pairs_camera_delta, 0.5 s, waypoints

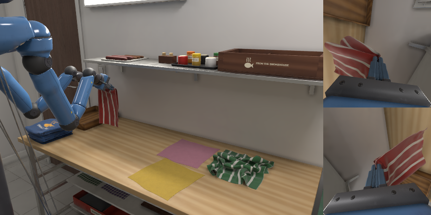R -328 -129 1707, 40 29 87, -36 92 -14, 3. L -443 -151 1790, 51 30 80, 30 -94 16, 3. Base. Camera 724, -2 -95 -30

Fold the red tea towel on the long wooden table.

R: position x=+1 y=+0 z=+1 rotation rx=+0.2 ry=+0.0 rz=-0.3 grip=-1 | L: position x=+0 y=+0 z=+1 rotation rx=+0.1 ry=-0.1 rz=-0.2 grip=-3 | base forward=+0 left=+0 turn_left=+0.0
